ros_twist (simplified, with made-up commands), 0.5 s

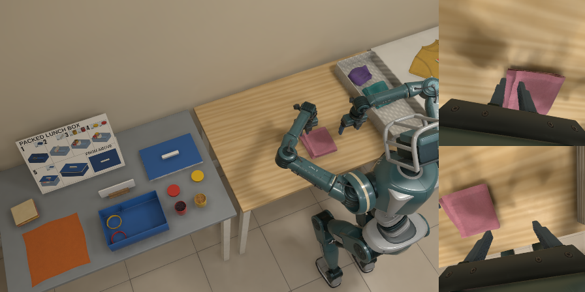R 404 -24 925, 1 0 -100, -8 -100 0, 85. L 505 165 865, -1 -7 -100, -11 -99 7, 25. Base. Camera -409 993 2601, 49 -19 -85, -38 -93 -1

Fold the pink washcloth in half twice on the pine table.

right_twist: {linear: {x: -0.001, y: -0.011, z: -0.002}, angular: {x: 0.00, y: 0.00, z: 0.00}}
right_gripper: {position: 0.085}
left_twist: {linear: {x: 0.005, y: -0.033, z: -0.078}, angular: {x: 0.00, y: 0.00, z: 0.00}}
left_gripper: {position: 0.025}
cmd_vel: {linear: {x: 0.000, y: 0.000}, angular: {z: 0.000}}
